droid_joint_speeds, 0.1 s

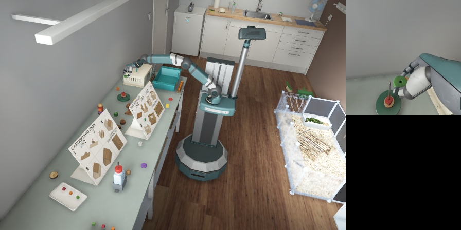R joints 90 47 52 34 45, 100 -790 1013, 43 -29 -86, -56 -83 0, 20, tips 15 22 124, 15 70 125, 7 45 63. Torso joints 514. Base. Camera 1931 -46 2074, -79 -13 -60, -21 97 8

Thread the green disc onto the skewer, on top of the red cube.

[0.00, 0.00, 0.00, 0.00, 0.00, 0.95, 0.000, 0.000, 0.000, 0.000, 0.000, 0.000, 0.000, 0.000, 0.000, 0.000, 0.000, 0.000, 0.00]
